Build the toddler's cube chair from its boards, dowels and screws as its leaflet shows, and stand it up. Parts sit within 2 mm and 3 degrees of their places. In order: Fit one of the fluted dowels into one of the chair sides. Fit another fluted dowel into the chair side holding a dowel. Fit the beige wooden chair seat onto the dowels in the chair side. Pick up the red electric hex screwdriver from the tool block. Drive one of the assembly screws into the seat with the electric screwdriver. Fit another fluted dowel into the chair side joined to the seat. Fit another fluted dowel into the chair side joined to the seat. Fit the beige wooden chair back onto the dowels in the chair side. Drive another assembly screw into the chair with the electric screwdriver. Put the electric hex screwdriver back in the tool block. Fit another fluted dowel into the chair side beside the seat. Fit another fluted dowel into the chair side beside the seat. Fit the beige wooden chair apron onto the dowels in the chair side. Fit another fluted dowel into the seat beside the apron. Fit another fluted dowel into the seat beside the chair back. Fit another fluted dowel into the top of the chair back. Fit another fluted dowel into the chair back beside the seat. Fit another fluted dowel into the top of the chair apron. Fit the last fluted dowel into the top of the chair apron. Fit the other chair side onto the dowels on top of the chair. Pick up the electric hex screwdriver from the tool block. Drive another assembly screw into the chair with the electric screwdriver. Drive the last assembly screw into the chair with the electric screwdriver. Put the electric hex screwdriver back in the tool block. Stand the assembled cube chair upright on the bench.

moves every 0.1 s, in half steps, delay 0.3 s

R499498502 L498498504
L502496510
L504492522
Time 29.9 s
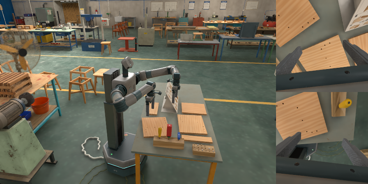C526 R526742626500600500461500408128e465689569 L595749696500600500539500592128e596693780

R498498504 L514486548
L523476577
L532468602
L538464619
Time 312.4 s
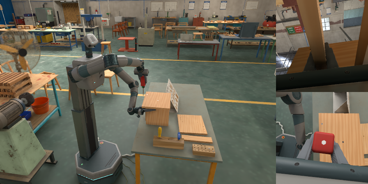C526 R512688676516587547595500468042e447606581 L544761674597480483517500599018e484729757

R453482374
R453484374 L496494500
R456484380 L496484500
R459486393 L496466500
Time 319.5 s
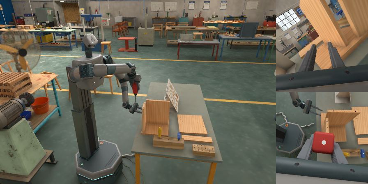C526 R495683627516587547595500468042e415612546 L518788705580498440448546428036e452729803

L471406508517558446500
L461406498512560446500
L450408492511560445500
L442412490508560446500
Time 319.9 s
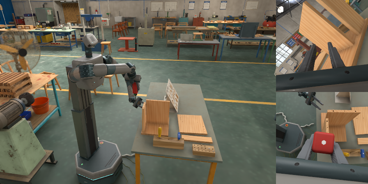C526 R494683627516587547595500468042e415612546 L518775712554489416446572456036e462713813

L436420489506560445500
L432426492504560444500
L431436494504560444500
L431446498504560444500
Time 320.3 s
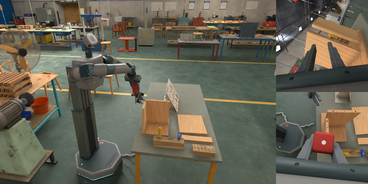C526 R494683627516587547595500468042e415612546 L511760711518485403461589479036e470700816

L434456502505560442500
L438464506507560443500e540456487
L446472513507560443500e542458484
L455480517507558443500
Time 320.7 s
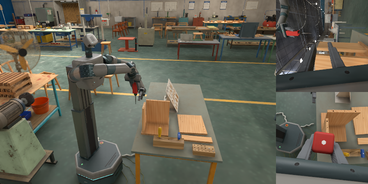C526 R495683627516587547595500468042e415612546 L500749711479489403487599491036e476692817

L467490524508558441500
L479496527508556441500
L493500530511556440500
L508504531513554439500
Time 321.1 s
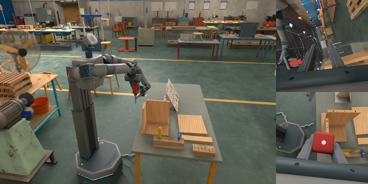C526 R494683627516587547595500468042e415612546 L491745713447506416518598495036e482684816

L525504533514552438500
L542504536517548437500
L559500535517546437500
L573494533520544436500
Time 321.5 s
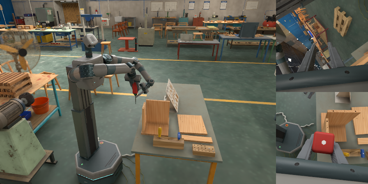C526 R494683627516587547595500468042e415612546 L489745719429532437549587490036e487678813

L590486531521542434500
L604476529522538432500
L615464526522534431500
L621452522522530431500
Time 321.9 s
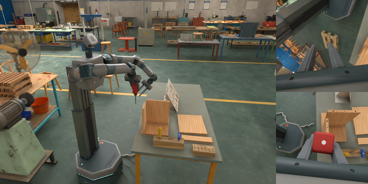C526 R494683627516587547595500468042e415612546 L498746725433564462573565480036e491671811

L622438516522526432500
L621428511522522437500e522454480
L608430509518518444500e519460481
L591438507515514454500e515468483
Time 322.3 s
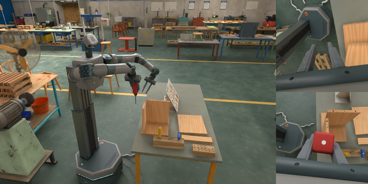C526 R495683627516587547595500468042e415612546 L518741729459589483588535469036e495664808

L565454505510510467500e511482488
L542468502507506477500e511484488
L520482501e506494492
hold
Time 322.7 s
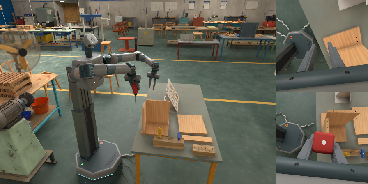C526 R494683627516587547595500468042e415611546 L537730731490599496592508461036e498657805

hold
hold
hold
hold
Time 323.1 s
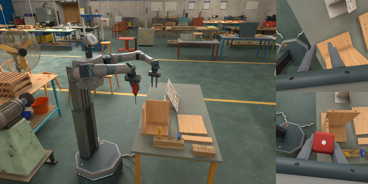C526 R495682627516587547595500468042e415611546 L543726732500600500591500458036e498655805

hold
hold
L495498497
L493498496
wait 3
B501500500
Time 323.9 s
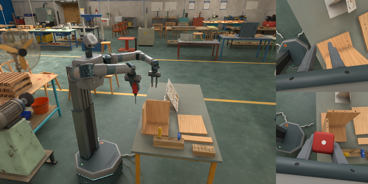C526 R494683627516587547595500468042e415611546 L543726731500600500591500458036e498655805

B506501500
B516502501
B527504501
B536506501
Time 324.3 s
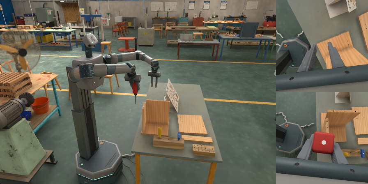C526 R495683627516587547595500468042e415611546 L543726731500600500591500458036e498655805

B543507501
B547507502
B548507502
L492494503 B546507502
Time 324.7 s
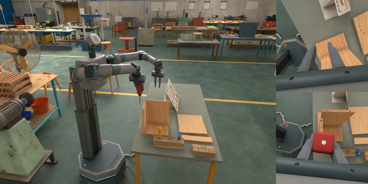C526 R507683623516587547595500468042e425612543 L554726728500600500591500459036e508656802

B541506502
B534505501
B525504501
B515503500
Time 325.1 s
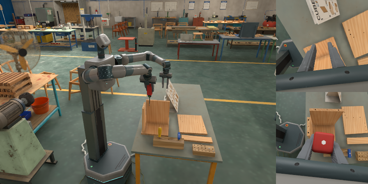C526 R527683619515587547595500469042e445611538 L574726724500600500591500459036e527655798

hold
hold
hold
hold
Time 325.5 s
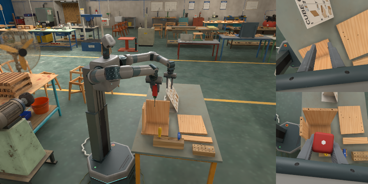C526 R537683617515587547595500469042e457611535 L584727722500600500591500459036e537655795

hold
hold
hold
hold
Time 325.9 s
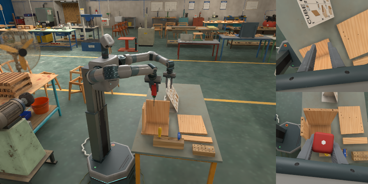C526 R535682617516587547595500469042e457611535 L582726722500600500591500459036e537655795

hold
hold
hold
hold
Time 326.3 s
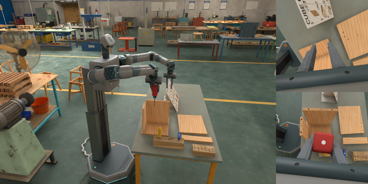C526 R536683617515587547595500469042e457611535 L583726722500600500591500459036e538655795

R505506496
R512516490500498500500
R526534480500496500500
R540552471500494500500
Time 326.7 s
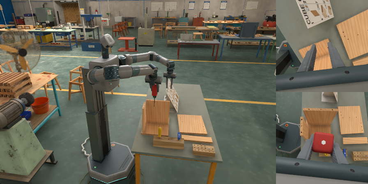C526 R536683617515587547595500469042e457611535 L583726722500600500591500459036e538655795

R553570462500494500500
R563584456500492500500
R567588454499492497500
R569590454499492497500
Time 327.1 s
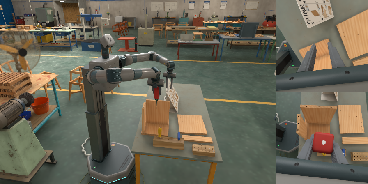C526 R541689614514587547596501472042e460616535 L583726722500600500591500459036e538655795

R569588454499492497500
R567590454498492499500
R566592455498492499500
R560598459499492497500
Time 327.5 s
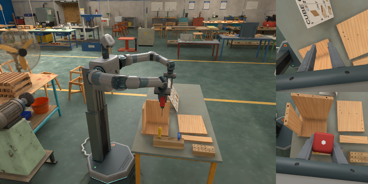C526 R553705606511587548597501476042e468628537 L583726722500600500591500459036e538655795

R548604469499494497500
R532612478
R514618489
R503618495
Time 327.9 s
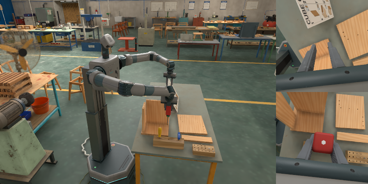C526 R565722599509587549598501482042e477641542 L583726722500600500591500459036e538655795

R496608498
R496594498
R496570498500500500500
R496548500
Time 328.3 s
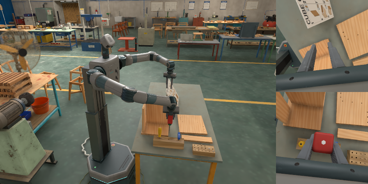C526 R568742597508587549599500483042e482655546 L583726722500600500591500459036e538655795

R496522500
hold
R496498498
hold
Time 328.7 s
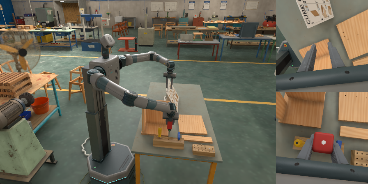C526 R568755597508587549598500483042e483664549 L583726722500600500591500459036e538655795

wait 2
R496502500
R495510502503500499500
R495520502
R496526500
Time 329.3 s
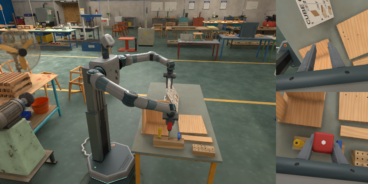C526 R568755597509587549598500483042e483665549 L583726722500600500591500459036e538655795

R496530498
R496536498
R496544500
R497552501
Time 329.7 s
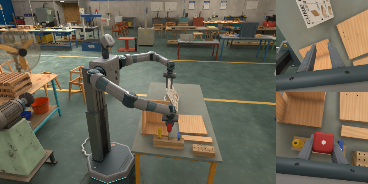C526 R568759597509586550599500483042e483668550 L583726722500600500591500459036e538655795

R497550501
R496548498
R496534498
R496522498
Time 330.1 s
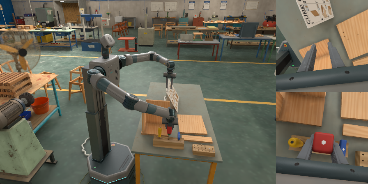C526 R568768597508586550599500483042e484673552 L583726722500600500591500459036e538655795

R498508499
hold
hold
hold
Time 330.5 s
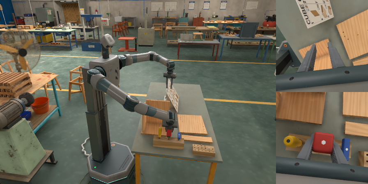C526 R568774597508586550598500483042e485678555 L583726722500600500591500459036e538655795

hold
hold
hold
hold
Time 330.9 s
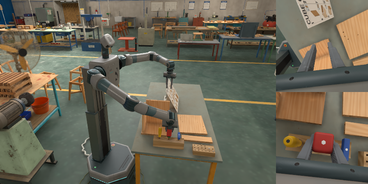C526 R568774597509586550599500483042e485678555 L583726722500600500591500459036e538655795

hold
hold
hold
hold
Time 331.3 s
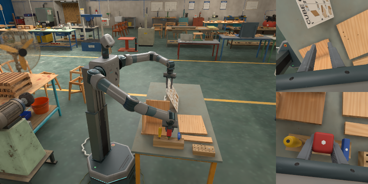C526 R568774597509586550599500483042e485678555 L583726722500600500591500459036e538655795

hold
hold
hold
hold
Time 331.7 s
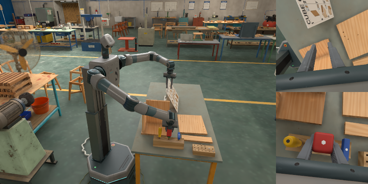C526 R568774597508586550599500483042e485678555 L583726722500600500591500459036e538655795

hold
hold
hold
hold
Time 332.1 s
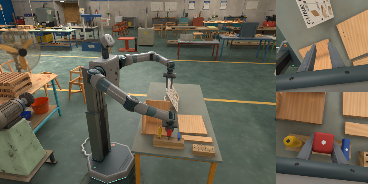C526 R568774597509586550599500483042e485678555 L583726722500600500591500459036e538655795

hold
hold
hold
hold
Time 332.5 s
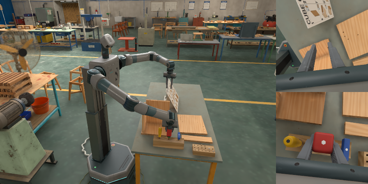C526 R568774597509586550599500483042e485678555 L583726722500600500591500459036e538655795

hold
hold
hold
hold
